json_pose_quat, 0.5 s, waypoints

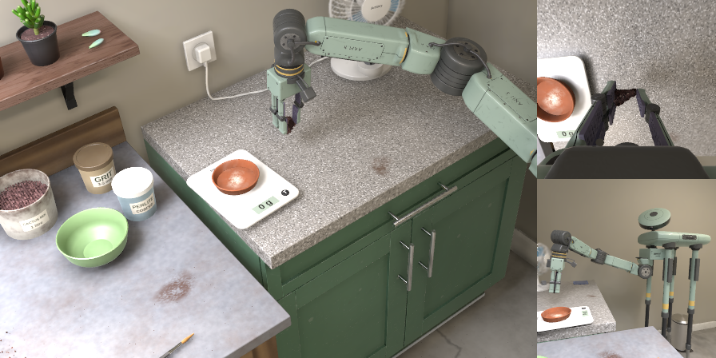R 816 267 94, 14 0 -99, -3 -100 0, 32. Camera -299 999 1089, 65 -38 -66, -57 -82 -8
{"arm": {"position": [0.816, 0.267, 0.094], "rotation": [0.000, 0.998, -0.013, 0.068], "gripper": 0.032}}

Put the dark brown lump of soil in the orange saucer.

{"arm": {"position": [0.793, 0.398, 0.089], "rotation": [-0.002, 0.998, 0.012, 0.069]}}
